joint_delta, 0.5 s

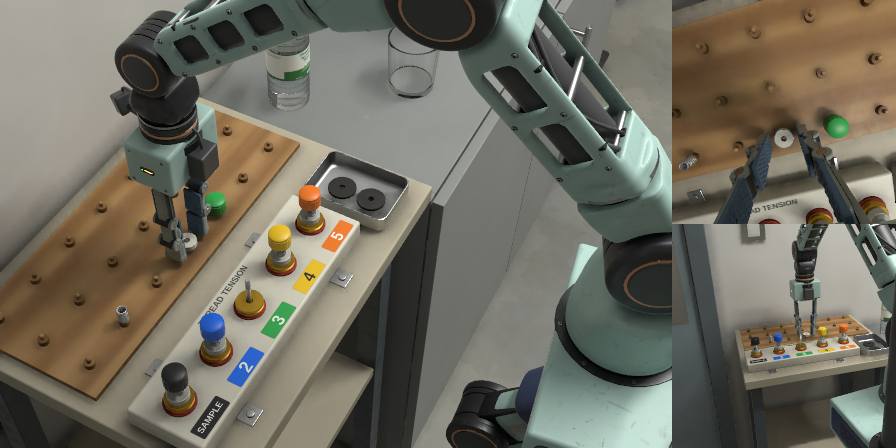R joints -13 34 -15 95 11 52 2, 555 17 38, 1 0 -100, -13 -99 0, 36. Torso joints 310. Camera 115 690 961, 22 -62 -76, -94 -35 1

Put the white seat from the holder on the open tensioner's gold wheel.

R500501500499500501500481
